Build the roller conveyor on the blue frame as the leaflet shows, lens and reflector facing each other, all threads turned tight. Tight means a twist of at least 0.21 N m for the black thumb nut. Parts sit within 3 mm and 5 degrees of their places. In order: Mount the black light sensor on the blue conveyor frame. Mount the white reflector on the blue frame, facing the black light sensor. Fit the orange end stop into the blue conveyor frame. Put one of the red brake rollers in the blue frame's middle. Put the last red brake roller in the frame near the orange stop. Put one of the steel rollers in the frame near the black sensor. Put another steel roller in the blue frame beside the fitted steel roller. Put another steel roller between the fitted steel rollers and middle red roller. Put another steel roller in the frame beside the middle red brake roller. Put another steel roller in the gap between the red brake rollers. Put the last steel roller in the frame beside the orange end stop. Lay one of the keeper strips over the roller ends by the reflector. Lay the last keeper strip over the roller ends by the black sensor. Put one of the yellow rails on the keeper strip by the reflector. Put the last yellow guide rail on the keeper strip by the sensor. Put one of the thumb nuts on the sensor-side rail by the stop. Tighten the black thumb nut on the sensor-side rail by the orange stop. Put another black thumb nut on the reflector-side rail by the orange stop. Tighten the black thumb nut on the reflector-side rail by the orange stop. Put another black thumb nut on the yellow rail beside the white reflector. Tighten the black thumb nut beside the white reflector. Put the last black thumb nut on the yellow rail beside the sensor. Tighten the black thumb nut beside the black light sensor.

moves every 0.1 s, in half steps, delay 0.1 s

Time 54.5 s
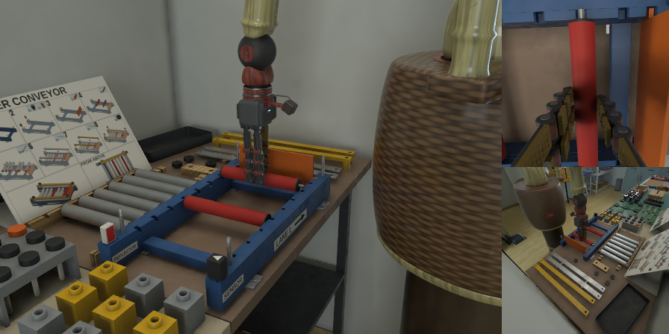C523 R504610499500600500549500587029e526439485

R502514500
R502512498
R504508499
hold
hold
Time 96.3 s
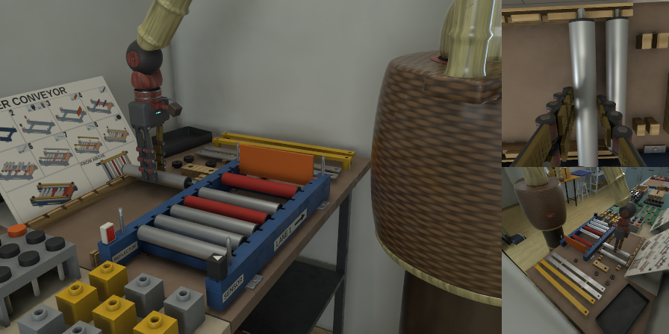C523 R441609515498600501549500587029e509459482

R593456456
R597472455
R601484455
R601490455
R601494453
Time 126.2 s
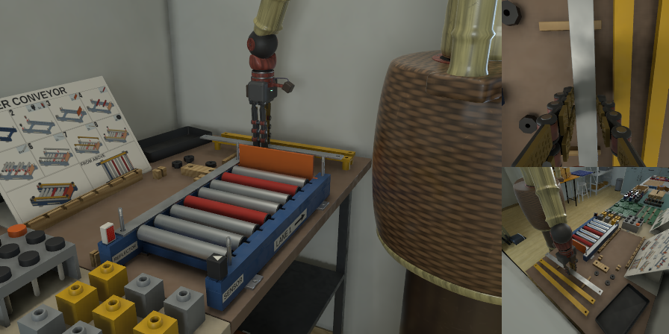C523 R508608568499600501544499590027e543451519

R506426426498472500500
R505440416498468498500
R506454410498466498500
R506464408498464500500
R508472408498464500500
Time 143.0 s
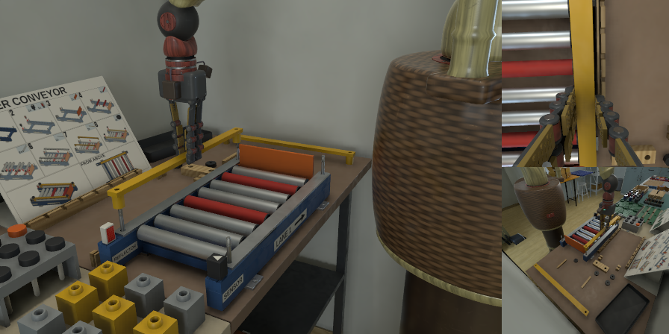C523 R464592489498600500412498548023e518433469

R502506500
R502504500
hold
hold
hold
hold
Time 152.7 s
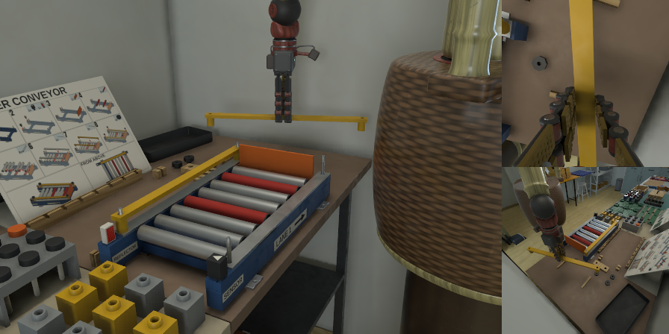C523 R522590558500600502511499599023e553431509

R494482394498464500500
R494484394498464500500
R494488392498464500500
R494490392498464500500
R496494393498464500500
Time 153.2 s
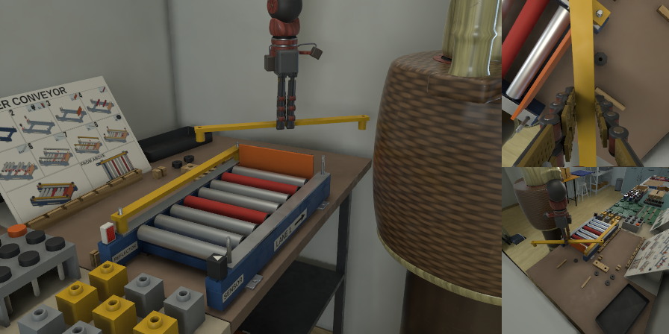C523 R520587529499600501476498597023e550422495

R496496393498464500500
R496496393498464500500
R496496393498464500500
R494496394498464500500
R494496394498464500500
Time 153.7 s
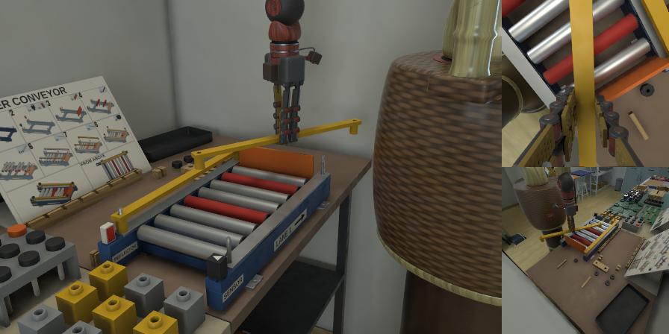C523 R518587499500600501444499583023e544418479

R496498395498464502500
R496496395498464502500
R498498395498464500500
R495498400498466500500
R495502415498472500500
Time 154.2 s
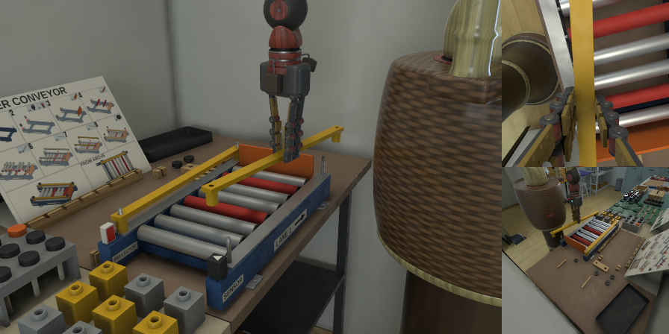C523 R516587470499600501420499559023e538416461

R497506435498478500500
R501512462498488500500
R502512484
hold
R502498500
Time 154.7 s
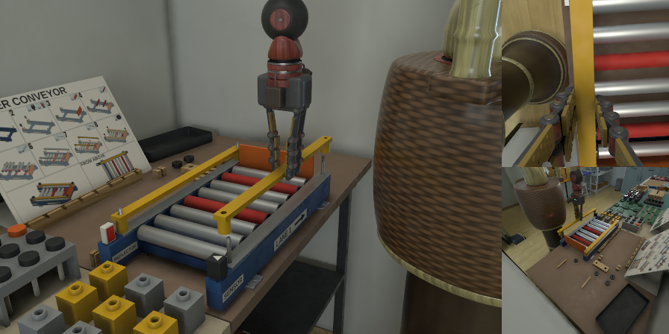C523 R515591461500600500414500551023e535419455

hold
R502496498500498500500
hold
hold
hold
hold
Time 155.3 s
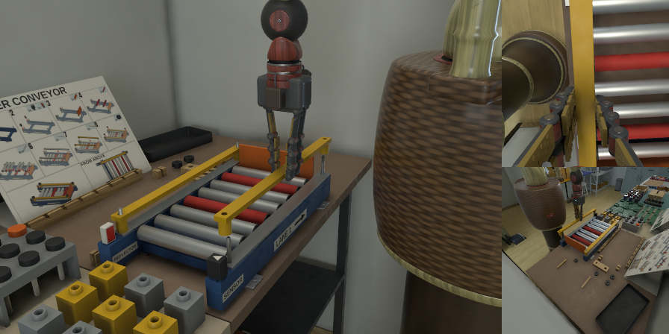C523 R515591461500600500413500550023e534419455

R504496501
R504496503
hold
R504494501
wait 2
R505498495500498500500
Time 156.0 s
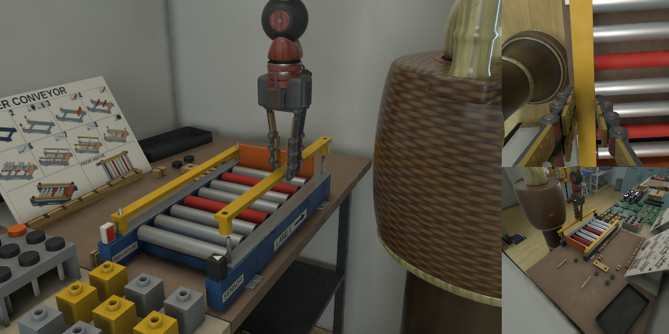C523 R516591461500600500413500550023e535419456

R505500493500496500500
R505500495
hold
hold
hold
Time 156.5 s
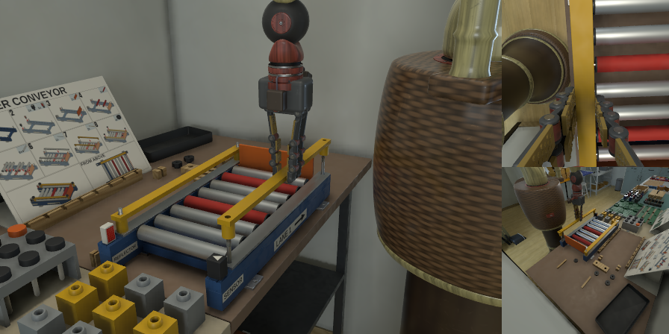C523 R516592460500600500413500549023e534420455

R502496500
R502502498
R502506498
R502506500
R504504501
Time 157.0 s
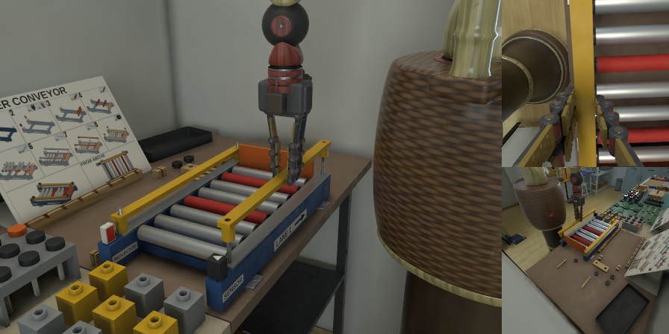C523 R516594460500600500413500549023e533421456

hold
hold
hold
R502504498
R502514500
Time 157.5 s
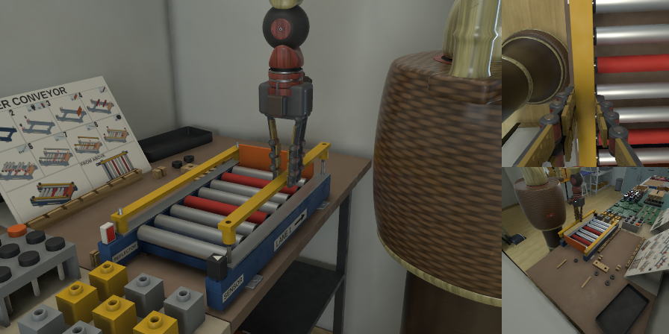C523 R516595460500600500413500548023e532422456

R502524500
R502528500
R502526498
R504520499
R504512501
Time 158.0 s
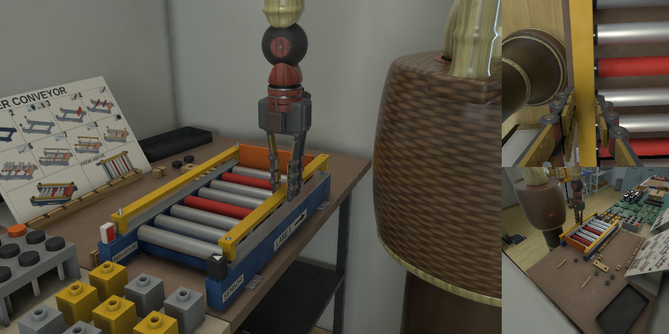C523 R516603460500600500413500549023e527430457

R502504500
Re460504513
Re462498513
R502496500
hold
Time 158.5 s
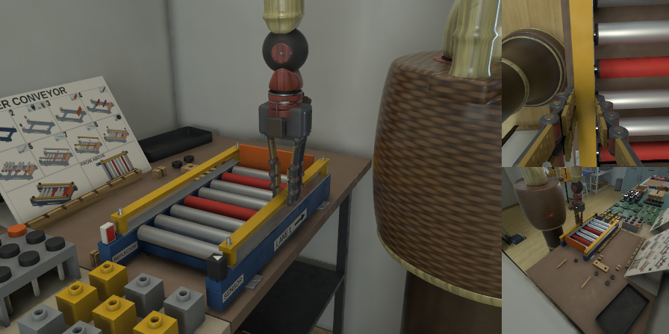C523 R516604460500600500413500548023e525431458

R504498499500500500510
R504498499500500500509
hold
hold
hold
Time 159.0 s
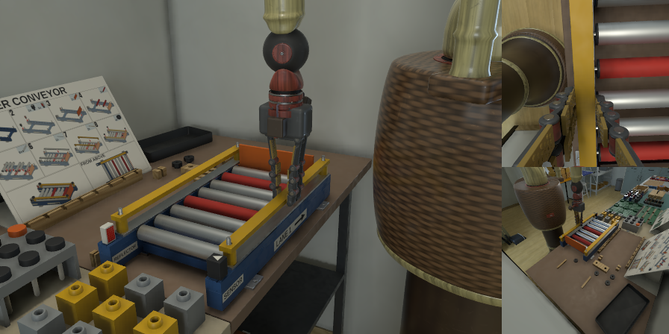C523 R516604460500600500413500548028e525431458

hold
hold
R502496500
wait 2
R502480500
R502458500500500500506
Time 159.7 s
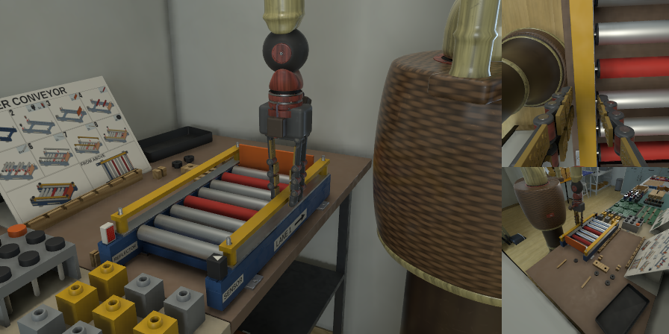C523 R516603460500600500413500549032e526430458

R501438506
R504428515500502500500
R500432544500504500500
R496446576500504500500
R491466598500506500500
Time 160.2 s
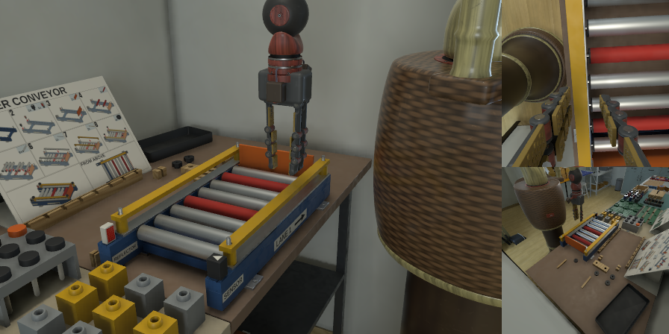C523 R515586469499600500414499550038e538415461

R490482604500506500500
R492494604500506498500
R494498604
R494502604502504500500
R494504604502506500500
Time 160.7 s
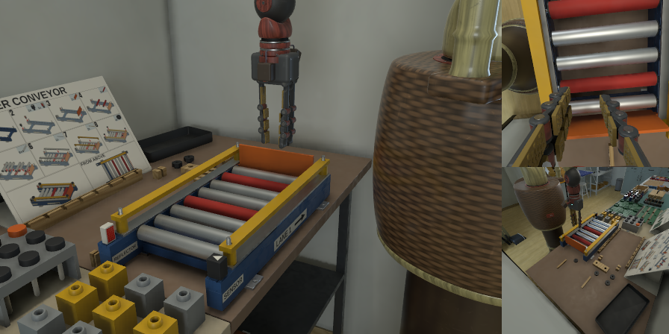C523 R512585498499600499416500554038e542417478

R494510604502506500500
R494516604502506500500
R494526602502506500500
R493534600502506500500
R494546592
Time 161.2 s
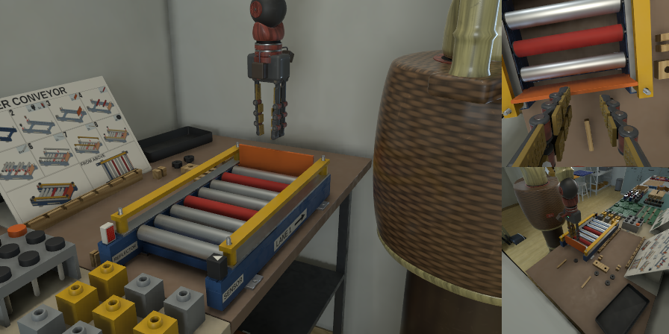C523 R510591526499600499419500559038e542427495

R495558582504504501500
R497572564504506501500
R500582544502506500500
R501576524502504500500
R501562508
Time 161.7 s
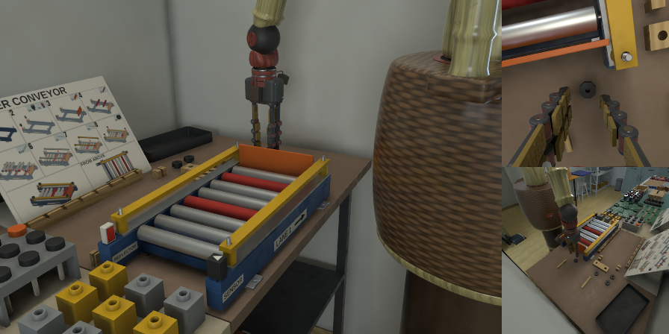C523 R508610542500600499422501562038e538446508

R504542501
R504526499
R502510498
R502502498
hold
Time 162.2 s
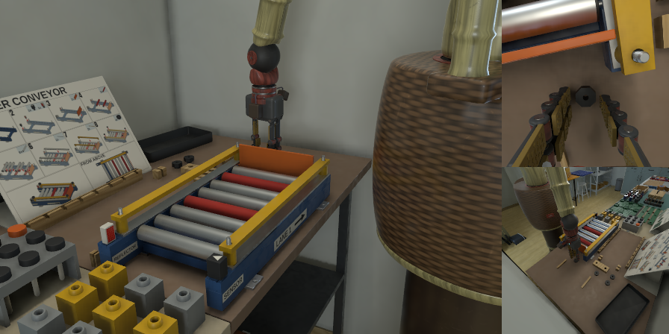C523 R508618542500600500422500562038e537452510

hold
R502510500500502500500
R502524500500504500500
R502526500
R502516500
R502506500
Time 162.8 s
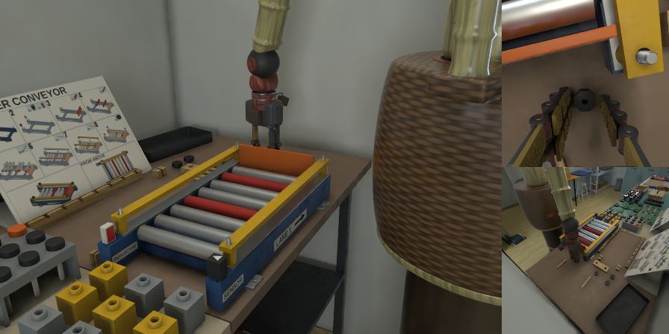C523 R508623542500600500423500564038e536457511

hold
hold
R504496499500500500462
hold
R502496500
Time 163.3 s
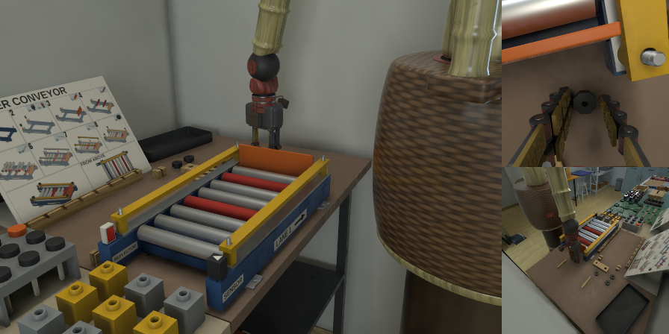C523 R508623542500600500423500564038e536457511

hold
hold
hold
hold
hold
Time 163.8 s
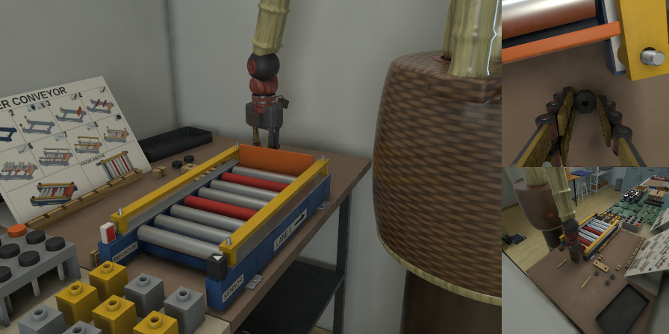C523 R508623542500600500423500564029e536457511

hold
hold
R502484500
R502470498
R505452497500496500500
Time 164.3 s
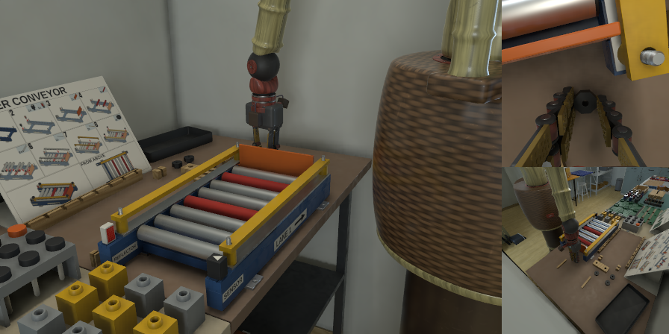C523 R508621542500600500423500564029e536455510

R509438493500492500500
R516422486500490500500
R528414473500490500500
R539420463500490500500
R549432452498490500500
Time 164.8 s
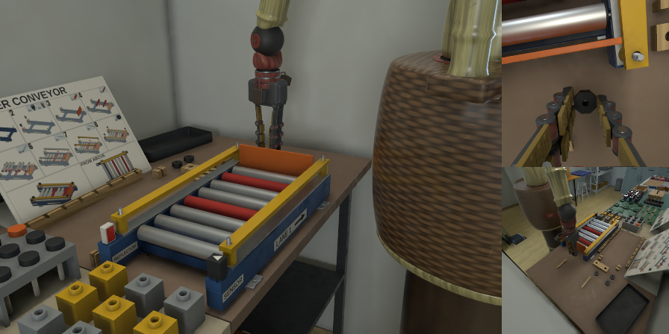C523 R512602538499600501418498557029e543435503

R558448443498490500500
R563458438498490498500
R565470434498488498500
R567480434498488500500
R568488432498490500500
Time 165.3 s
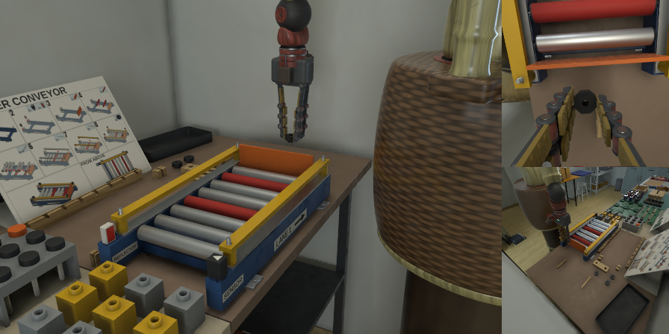C523 R528591522499600501413499548029e552422494

R565494436498492500500
R554502447498492498500
R540510461500492498500
R523516479
R509516493
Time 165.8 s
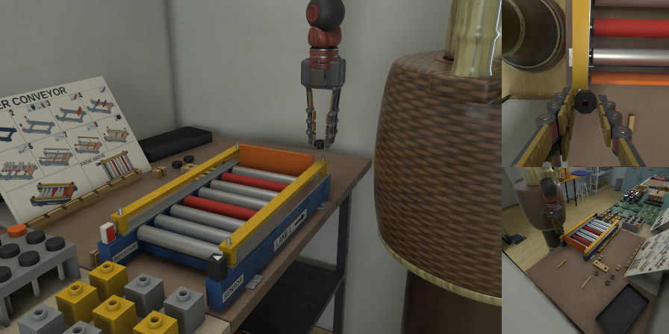C523 R542592507500600501409499542029e555421492

hold
Re489504519
hold
R504498499
hold
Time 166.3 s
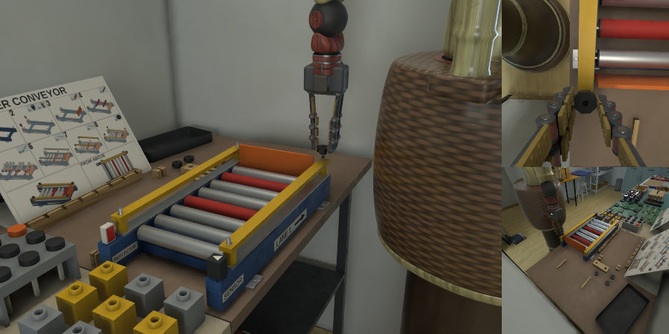C523 R542594507500600501409500542029e554422493

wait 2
R502498500
R502500500
R504504501
R504506501
R502508500
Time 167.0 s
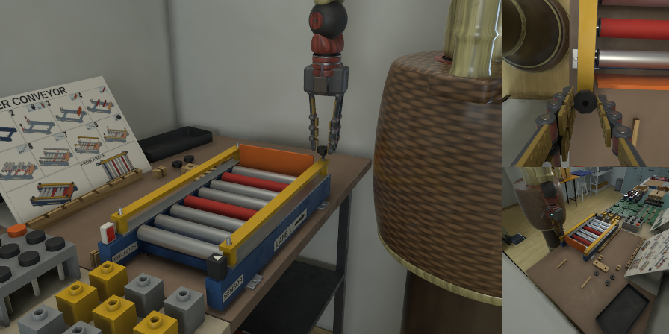C523 R542595507500600500409500542029e553423494

R502508498
R502508498
R502506500
hold
hold
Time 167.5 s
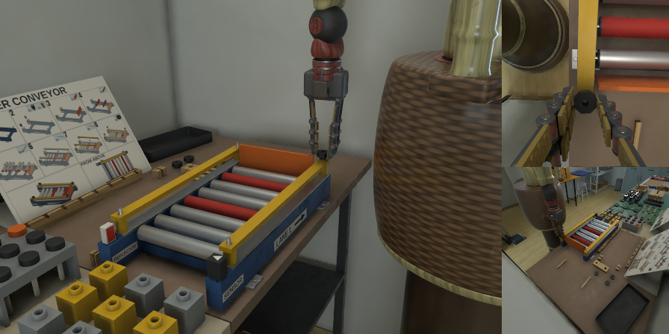C523 R542597507500600501409500542029e553424495

R502502500500544500500
R502500500500588502500
R502498500500604500500
R502498500500606500500
R502498500500608500500
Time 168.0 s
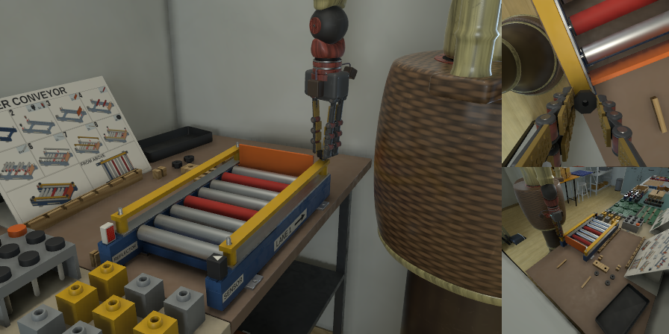C523 R542597507500600500442499581029e551424497

R502496500500600500500
R502496500500562500500
hold
hold
R502496502500500502510
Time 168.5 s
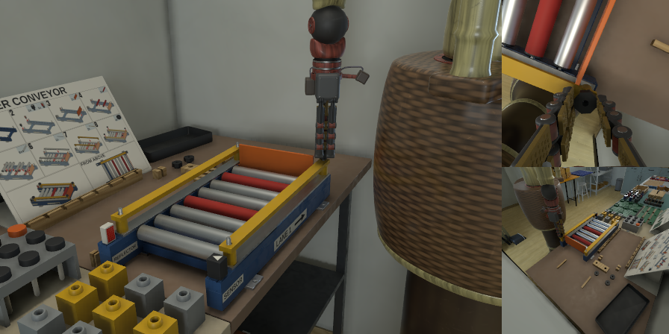C523 R542597507500600500506500600029e550424498

R502496502500500502508
hold
hold
hold
R502498498500500500500
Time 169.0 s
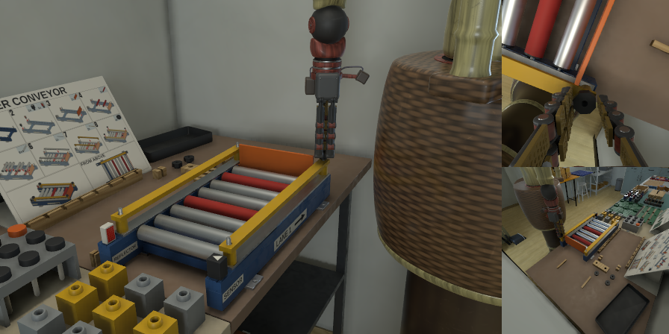C523 R542597508499600500506500600037e551424497

R503496496
R504486499
R504476499500494500500
R499480496497470504500
R493492493493442507463
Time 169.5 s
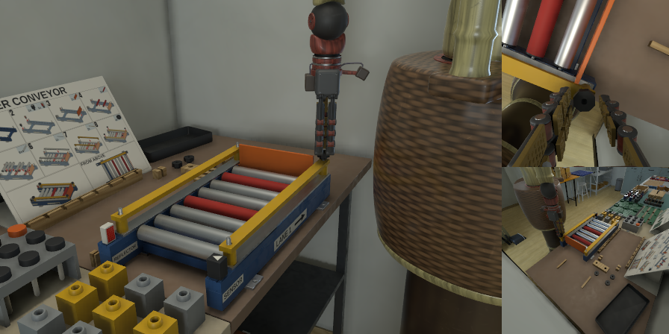C523 R542594507500600500502500600037e553421495

R493496491491426509500
R491496493488422511500e521518491
R488498496488420511500
R488500496488420511500
R488498496490420511500
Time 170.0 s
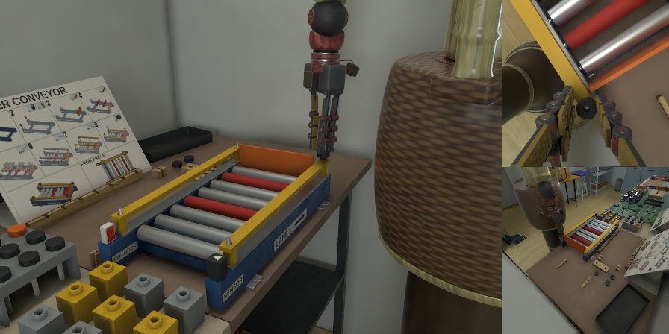C523 R539594506495599488436506576021e560425490

R491496493491422509500
R497498494493448507500
R500502498497480504500
R502506500
R502508500
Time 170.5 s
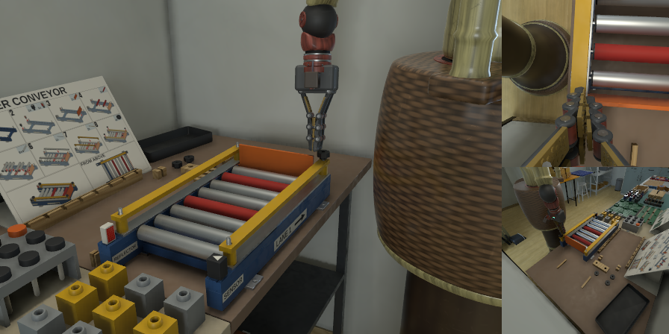C523 R537594505497598481408505538000e560428490

hold
hold
R513504508
R524504513
R533504507
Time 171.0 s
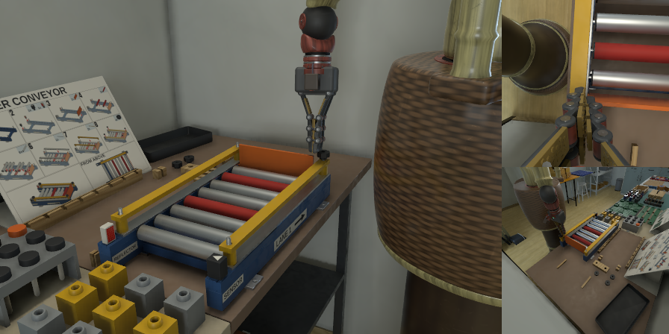C523 R538595506497598481408505539000e561428492

R533504492
R525504477
R512504467
R497504465
R484506472
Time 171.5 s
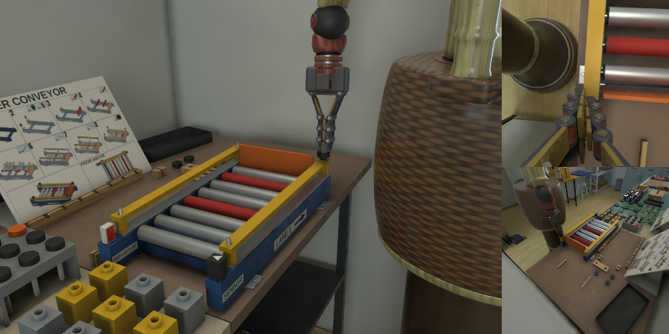C523 R543595503497598481408504539000e563427490

R475504489
R473504504
R479504519
R492504527
R508504527
